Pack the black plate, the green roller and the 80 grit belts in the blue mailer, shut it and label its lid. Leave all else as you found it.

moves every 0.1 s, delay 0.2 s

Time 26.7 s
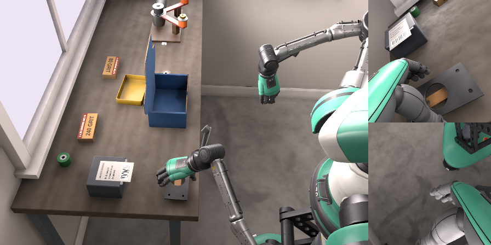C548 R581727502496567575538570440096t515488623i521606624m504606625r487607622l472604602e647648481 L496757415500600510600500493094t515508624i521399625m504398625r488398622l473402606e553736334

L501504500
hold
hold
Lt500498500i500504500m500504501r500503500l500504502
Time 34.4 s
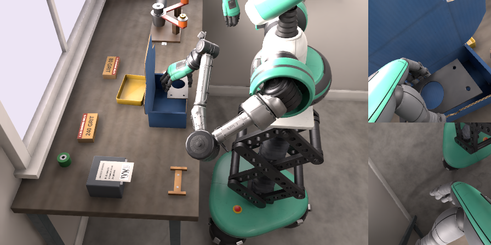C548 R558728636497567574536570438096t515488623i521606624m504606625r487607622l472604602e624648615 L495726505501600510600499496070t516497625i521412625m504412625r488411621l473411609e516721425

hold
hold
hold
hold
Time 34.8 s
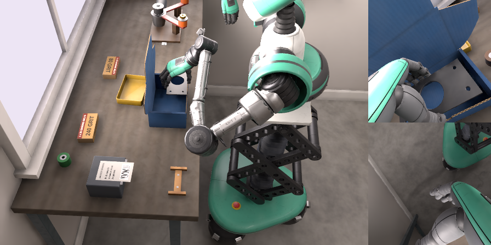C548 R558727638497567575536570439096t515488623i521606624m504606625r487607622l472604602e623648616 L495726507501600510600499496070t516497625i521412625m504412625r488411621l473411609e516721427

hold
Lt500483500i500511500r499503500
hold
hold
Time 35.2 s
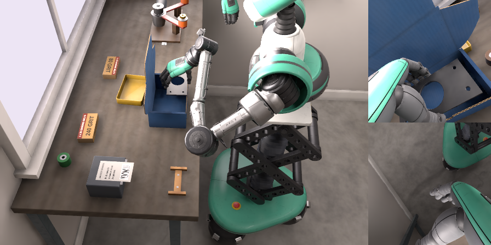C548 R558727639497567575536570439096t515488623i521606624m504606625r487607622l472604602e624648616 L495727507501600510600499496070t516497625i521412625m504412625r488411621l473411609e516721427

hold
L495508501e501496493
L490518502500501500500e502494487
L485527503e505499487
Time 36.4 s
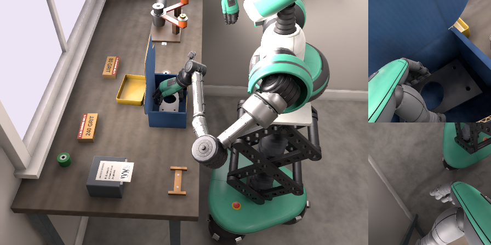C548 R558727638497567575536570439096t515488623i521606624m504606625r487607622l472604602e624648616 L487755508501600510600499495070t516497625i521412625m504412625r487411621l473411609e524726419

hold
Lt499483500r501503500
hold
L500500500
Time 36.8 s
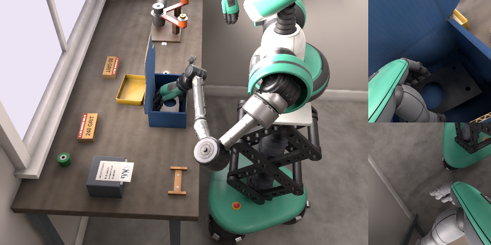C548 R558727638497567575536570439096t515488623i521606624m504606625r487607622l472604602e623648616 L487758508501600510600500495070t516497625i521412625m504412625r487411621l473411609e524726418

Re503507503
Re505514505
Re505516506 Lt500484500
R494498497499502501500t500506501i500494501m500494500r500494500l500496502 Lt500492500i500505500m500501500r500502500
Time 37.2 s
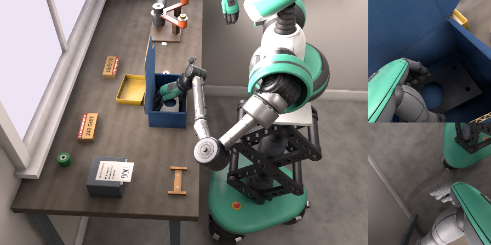C548 R558727638497567574536570439096t515488623i521606624m504606625r487607622l472604602e625651617 L487758508501600510600500495070t515497625i521412625m504412625r488411621l473411609e524727419

R485496493497506502500t500511501i500489501m500488500r500488500l500491504 L500499500t500501500i500499500m500501500r500499500
R475495487495510503500t500508501i500493501m500488500r500489500 L500494500m500499500
R465493483494514504500t500506500i500495500m500495500r500495500l500496502 L500485500t500501500i500498500m500498500r500498500l500498499
R461493482493516505500i500499500r500498500l500498501 L500472500t500502500i500498500m500497500r500497500l500497499
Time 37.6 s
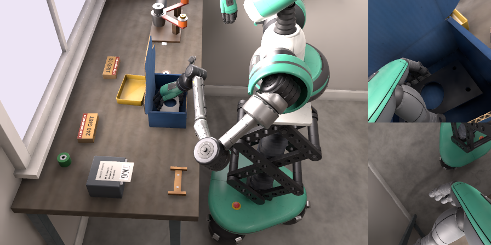C548 R553726636500569572531569434086t515496624i521597626m504598625r488598622l472598605e620658622 L487758508501600510600500495073t515499624i521411625m504412625r487411621l473411609e524726419

R460494482492516505500t500509501i500495500m500499500 L501461500t500506500i500492500m500491500r500492500l500492497
R460494482492515505500t500502500i500501500m500499500 L502453498t500505500l499491496e486484507
R461496482492516505500t500499500i500499500l501498501 L502450495r500495500l499493497e485481506
R461497482493516505500e453562503 L502452486500498500500e488480499
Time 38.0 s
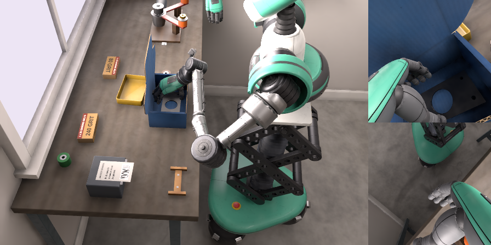C548 R537724627511577563510562422076t515503625i521593626m504594625r488594622l472595607e604677632 L487744508501599510600500495082t515503625i521405626m504405625r487405622l473407608e520722421

R461498482493516505500e456541497 L503457474501495501500m500500501e493471483
R460497482493515505500l500501500e462520495 L503460466501494501500e498459470
R461498482493515506500e468508495 L503461463501494501500e504453465
R461500482493515506500e471507494 L501462461501493501500e511453463
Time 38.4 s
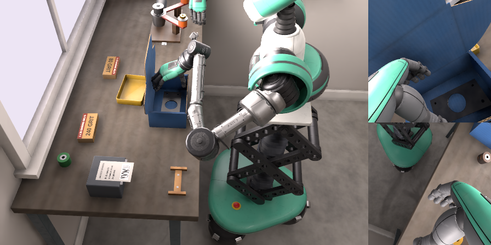C548 R517723618520586547483551416078t515500625i521593626m504594625r488594622l473593608e585696631 L488722498499599511600501501087t515504625i521403625m504402625r487402622l472403606e516709415

R462502483493515505500 L498465460501492502500e519458462
R462502484493516505500 L491469458501492502500e525469466
R462502484493516506500 L485474457501492501500
R462504484493516506500 L478482457501491501500
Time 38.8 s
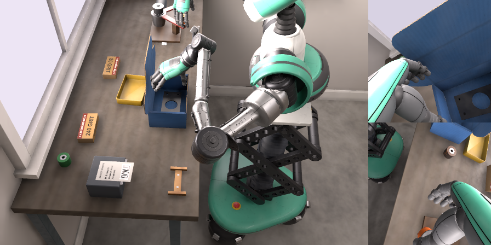C548 R503724611524591535463541417078t515500625i521593626m504594625r488594622l472595607e572700627 L488708483495599512599504510087t515504625i521403625m504403626r487402622l472403606e524692399

R462505485492516506500 L471490459501491502500
R462505485492515506500 L465499462501491503500
R463506486493515506500 L462506466501491503500
R463507486493516506500 L459512470501491502500
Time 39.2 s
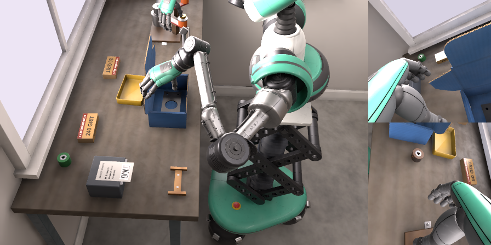C548 R486726603523596518440528425078t515500625i521593626m504594625r488594622l472594607e562704622 L477702465491599513597506523087t515504625i521403625m504403626r487402622l472403606e534689390

R463507485493516506500 L457517474500492502500
R463507486493516506500 L457521478500492503500
R463508486492516506500 L457523481501491503500
R464509486492516506500 L457523483501491503500
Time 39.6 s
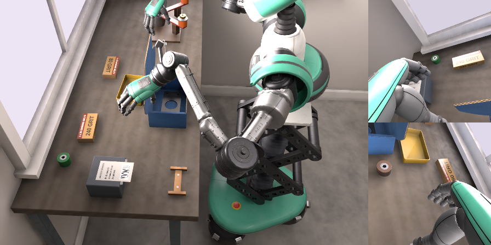C548 R470728595518598503422516439078t515500625i521593626m504594625r488594622l472594607e555707617 L459707452487598513593508535087t515504625i521403625m504403626r487402622l472403606e535692389

R464510486493516506500 L457525485501491503500
R464510486493516506500 L456526487501491503500
R465510486493517506500 L456527488501491503500
R465510486493517506500 L455526489501490504500
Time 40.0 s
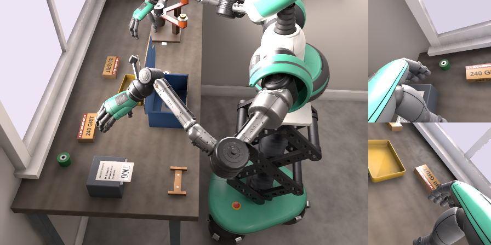C548 R453732588510599488409503458078t515500625i521593626m504594625r488594622l472594607e548710611 L439718445482598513587510548087t515504625i521403625m504403626r487402622l472403606e530697394

R464511486493516506500 L455526490501489504500
R464511487493516506500 L455526491501489504500
R465511487493516506500 L454525491501488505500e477507531
R466511487493517506500 L454523491501486505500
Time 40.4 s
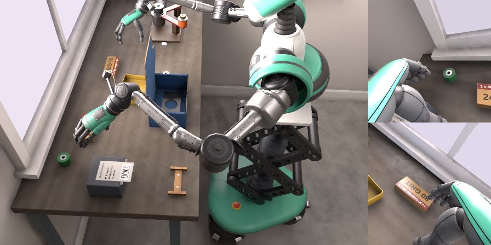C548 R437736581498597476402493482078t515500625i521593626m504594625r488594622l472594607e542712603 L420729439477597512579512561087t515504625i521403625m504403626r487402622l472403606e521702405

R466511486493517506500 L454522492501486505500
R475508490495512505500 L467517496501490504500
R489503497498505503500 L486507500
R499500501 L497500501
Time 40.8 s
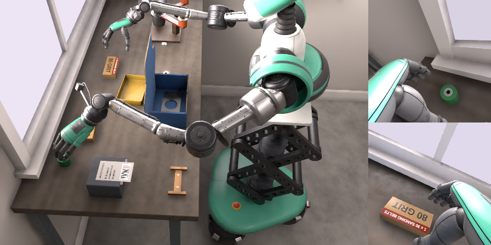C548 R422741573484593467401485506078t515500625i521593626m504594625r488594622l472594607e537713594 L400739434470595509565514575087t515504625i521403625m504403626r487402622l472403606e511703421

hold
hold
L500500501
hold
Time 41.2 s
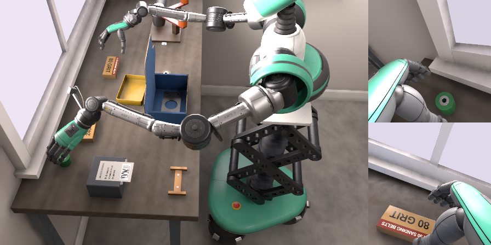C548 R421741573482592467402483508078t515500625i521593626m504594625r488594622l472594607e537714594 L398740434468594508563515576087t515504625i521403625m504403626r487402622l472403606e511703422

R499500501500501500500 L500500500500499500500
L501499500
R500500500500500500500
hold
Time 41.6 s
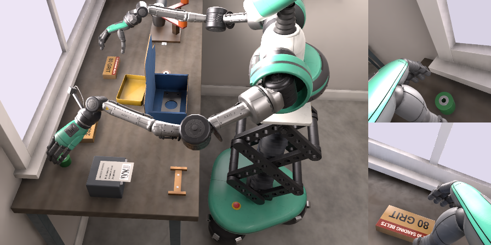C548 R421741574481592467402484509078t515500625i521593626m504594625r488594622l472594607e537714594 L398740434468594508563515576087t515504625i521403625m504403626r487402622l472403606e510703422

hold
R500509495 L498510501t500497500i500503500m500503500r500503500l500504502
R498519490500499500500 L496520501t500492500i500505500m500504500r500505500l500505502
R496531485 L494529502t500496500m500504500r500505500l500505502
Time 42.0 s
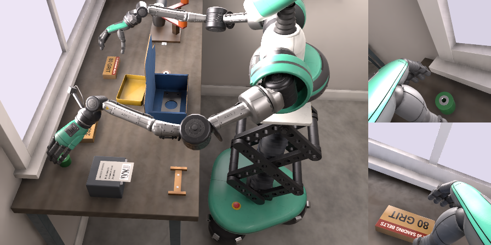C548 R421742573481592467402483509078t515500625i521593626m504594625r488594622l472594607e537714594 L398740434468594508563515576086t515504625i521403625m504403626r487402622l472403606e510704423

R495536483500499500500 L492532503t500496500i500504500m500504500r500505500
R496531487 L493527502t500496500i500505500m500504500r500505500
R497519492 L495516501t500499500i501500500m500500499
R499508497 L499506501t500496500i500502500m500501500
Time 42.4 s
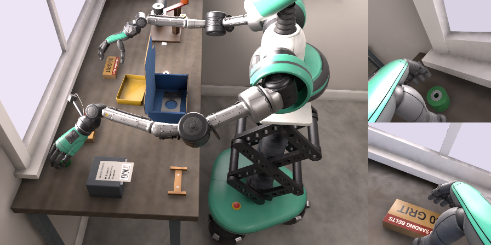C548 R419755567482593466402484507078t515500625i521593626m504594625r488594622l472594607e535718588 L395753435468595508563515576074t515498625i521409625m504408626r487408622l473410609e509707429

R500502499 Lt500499500m500502500
Lt500496500m500502500
Lt500490500i500506500m500504500
Lt500499500i500501500m500501500
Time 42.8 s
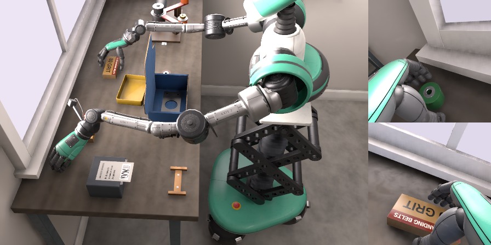C548 R418759566482593467402484507078t515500625i521593626m504594625r488594622l472594607e535718586 L394756436468594508563515576069t515495625i521411625m504410625r487411622l473410609e509708431

Lt500503500i500499500
R501498500 L500499500
hold
hold
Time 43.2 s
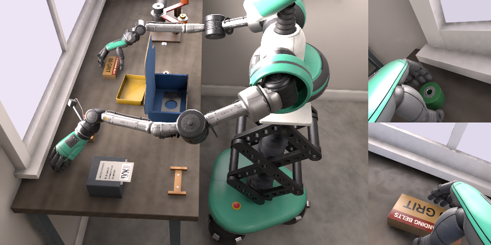C548 R418759566482593467402484507078t515500625i521593626m504594625r488594622l472594607e535718587 L394756436468594508563515576065t515493625i521413626m504412625r487411622l473410609e509708431

hold
Rt500505500i500495500m500494500r500495500l500495502 L500500500t500496500i500505500m500506500r500506500l500505500
R500500500t500511500i500490500m500489500r500489500l500490502 Lt500490500i500511500m500511500r500511500l500511500
Rt500511500i500489500m500488500r500488500l500489501 L500500500t500490500i500511500m500512500r500512500
R500500499t500511500i500489500m500489500r500489500l500495500 Lt500490500i500512500m500512500r500512500l499506499
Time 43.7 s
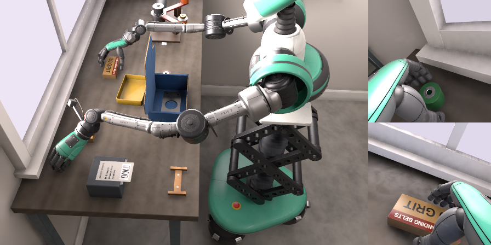C548 R419759566482593467402484507068t515505625i521588626m504588625r488589622l473589609e535718587 L394756436468594508563515576058t515490625i521417626m504417625r487417622l473416611e508707431

R500501499t500498500i500496500m500495500r500495500l500496500 L500500500t500491500i500505500m500505500r500505500l499502499
Rt500501500i500500499m500500499r500495500l500499500 Lt500497500i500505500m500505500r500505500l500505500
Rt500509499i500498499m500500499r500499500 L500500500t500499499m500501499r500505500l500507500
Rt501517498i500494499m500498499l500499500 Lt500493498i500506499m500503499r500505500l500507500
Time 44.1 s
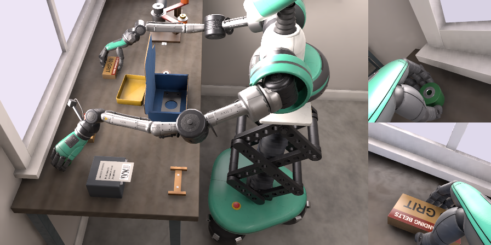C548 R418759565482592467402483507057t515508625i521581625m504580625r488580622l473582609e535718586 L394756436468594508563515576040t515482625i521426626m504426626r487427622l472423609e508707431

Rt501518498i500492500m500496500r500499500 Lt501485497i500508498m500504499
Rt500518498i500489500m500493500 Lt501483497i500508498
R500499500i500489499 L500498500t501485497i500508498m500505499r500502500l500502500
R500494500 L501491500t501489498l500502500
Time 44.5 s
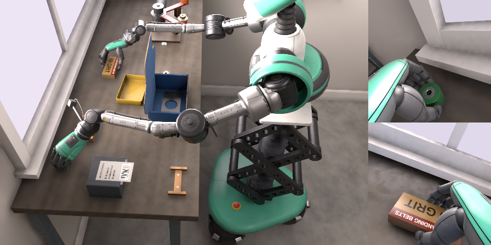C548 R418759565482593467402483507053t516512624i521581625m504580625r487580622l472582609e535718586 L394756436468594508563515576038t515480624i521428625m504427625r488432622l472430609e508707431

R501488500m500494499r500498499 L503481501i499508499r500502500
R504479501t500519498 L513472502500502500500e507495473
R508473503 L526466505500503500500t501488498e514496461
R513471504 L535465506500503500500t501486498e518496459
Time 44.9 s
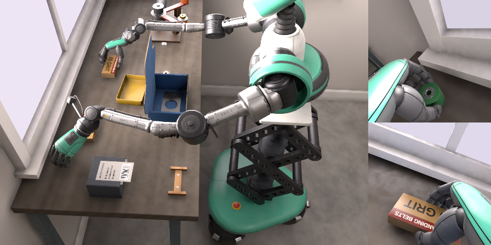C548 R419755566482592467402484508053t516511624i521580625m504579625r487580621l473581609e536718588 L396749436468594508564515576038t515481624i521428626m504428625r488434622l473432609e510706426

R517471505 L539465507500504500500t502484497i500509498m500506499
R523475506 L540466508500505499500t502483497i500510498
R527478507500499500500 L540466508501505499500t502482496i500511497m501508498r500501500l500502500
R530483507 L540465508501504499500
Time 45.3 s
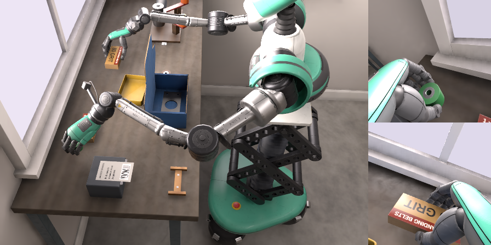C548 R426743567482592467402483508053t516511624i521580625m504579625r487580621l473581609e541719596 L412734439468594509567516572037t515480624i521428626m503428626r488434622l473432609e518704409

R532486507 L541466509500504499500
R533490506 L541467510500504499500
R534493506 L540468511500504499500e513485483
R534495505 L541468512500504499500e511486486
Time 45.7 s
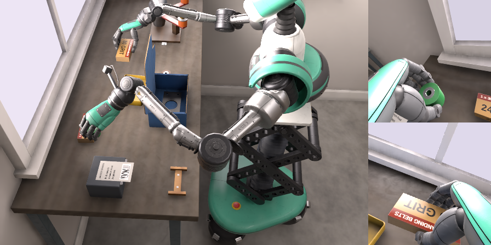C548 R441736571482592467402483507053t516511624i521580625m504579625r487580621l473581609e551721606 L432718444468594511572516568037t515481624i521429625m504428626r488435622l473434609e525700399

R534496505 L542468513501504499500e510489489
R535497505t499519498 L542471515501505499500e508490492
R535497505 L542472517500505499500e505490494
R535497504500499499500e530493519 L542475520500505499500
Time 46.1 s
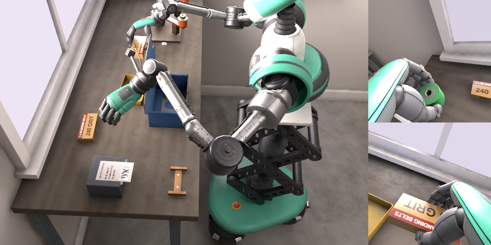C548 R454735573482592466402483507053t515511625i521580625m504579625r487580621l473581609e563722614 L448706449469594514576516563037t515480624i521429625m504428626r488435622l473434609e530695394

R535497503 L542478523500505499500
R534495502 L541483527500505499500
R534495502 L539490533500506499500e487495510
R534493502 L536498538500506499500e484489513
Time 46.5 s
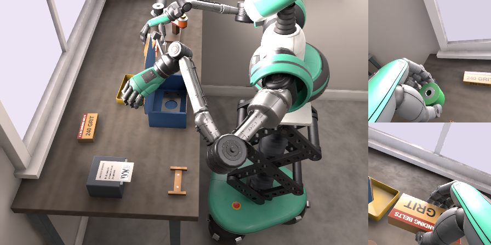C548 R470733574482592466402483507053t515511625i521579625m504579625r487580621l473581609e576719622 L466697459470594515580516558037t515480624i521429625m504428626r488435622l473434609e529692394

R534491501 L532505542500507499500e483484514
R533488499501499500500 L527511544501507499500e482483516
R531487498 L522516543501507499500e481484520
R526487498e525462512 L515517537500506499500e483487520
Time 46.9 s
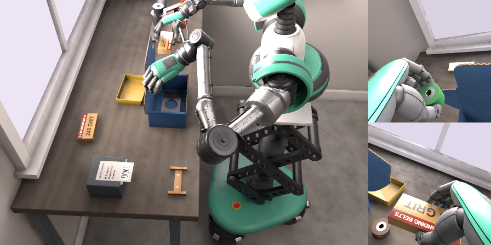C548 R484729574482593467402483506053t515511625i521579625m504579625r487580621l473581609e590710628 L480699477472594518585516550037t515480624i521429625m504428626r488435622l473434609e522686400

R521489498 L510516530500506500500e487489518
R519489497 L508515527500505500500e489487515
R513493497 L509519532500506499500e486489521
L509524539501507500500e483498530
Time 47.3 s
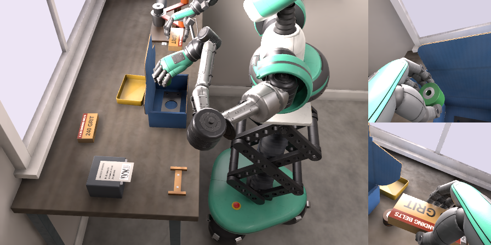C548 R494724574482593467402483506053t515511625i521579625m504579625r487580621l473581609e600695632 L485707491474594520589516543037t515480624i521429625m504428626r488435622l473434609e515681408

L508528543501507500500
L507530542500507500500
L507530542500507500500
L506528541500507500500e488512536
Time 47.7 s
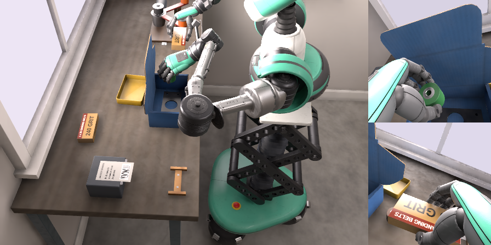C548 R496724573483593466402484506053t515511625i521579625m504579625r487580621l473581609e601696631 L489719509476595523593515533037t515480624i521429625m504428626r488435622l473434609e507683423

R501499500 L505519527501505500500e493507522
L502507510
hold
hold
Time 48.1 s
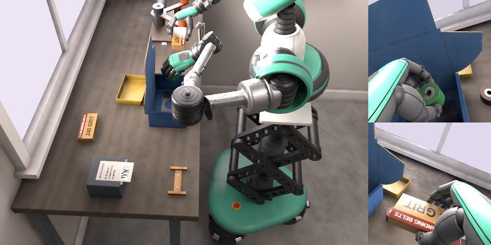C548 R496724574483593466402484506053t515511625i521579625m504579625r487580621l473581609e601697631 L491727521478594524595515527037t515480624i521429625m504428626r488435622l473434609e504686433

hold
hold
L497510503
L494523506
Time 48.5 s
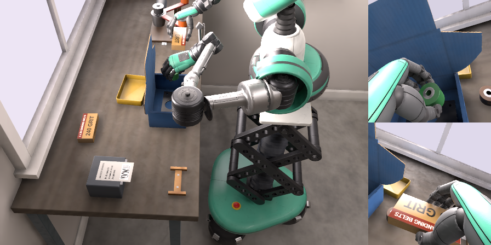C548 R496723573483593466402484506053t515511625i521579625m504579625r487580621l473581609e601697631 L490727521478594525595515527037t515480624i521429625m504428626r488435622l473434609e504686433

L494535507500501500500
Rt501519497m501494498r500499501l499499500 L495542505e501517505
L497542502e502517504
L499537501e502516503
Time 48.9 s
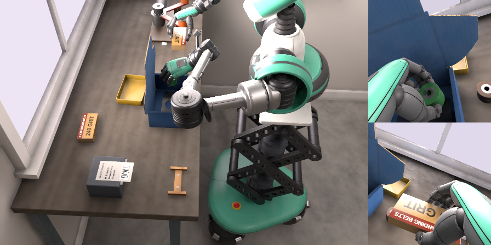C548 R496724573483593466402484506053t515511625i521579625m504579625r487580621l472581609e601697631 L488741524479595525595515526037t515480624i521429625m504428626r488435622l473434609e504693435

L501527500e501511503
L501516499
L500507499
Ri499491499m500494499r500498500l501498500
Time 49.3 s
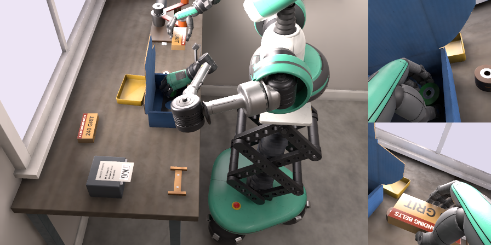C548 R496724573483593466402484506053t515511624i521579625m505579625r487580622l472581609e601697631 L488754524478594525595515526037t515480624i521429625m504428626r488435622l473434609e505698436

hold
hold
L500500500t501491499i499505499m500504499
Lt500501500i500501500m500501500
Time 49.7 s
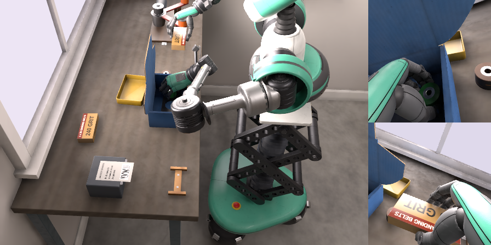C548 R496724573482593466402484506053t516511624i520579625m504579625r487579622l472580609e601697631 L488754524478594525595515526037t516480624i521429625m504428625r488435622l473434609e505698436

Li500499500m500499500r500499500l500499500
Lt500501500i500498500m500498500r500498500l500498500
Lt500501500i500498500m500497500r500497500l500497500
L500499500t500502500i500497500m500497500r500496500l500496500
Lt500508500i500492500m500491500r500489500l500488500
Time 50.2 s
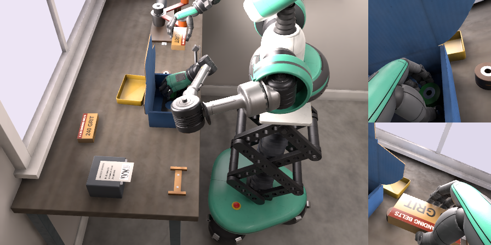C548 R496724573483593466402484506053t516511624i520579625m504579625r487579622l472580609e601697631 L488754524478594525595515526042t516483624i521426625m504426626r488433622l473432609e505698436

Li500491500m500491500r500488500l500486500
Lr500488500
Rt499519498i500491499r501498499 Lt499501500r500492500
Lr500495500l500496500
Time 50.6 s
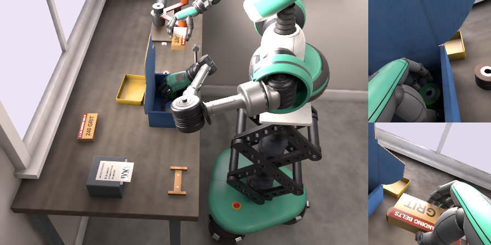C548 R496724573483593466402484506053t516511624i520579625m504579625r487579622l472580609e601697631 L487754524478594525595515526058t516491624i521417625m504417626r487419622l473417609e505698436

hold
hold
hold
L501494500
L501485500
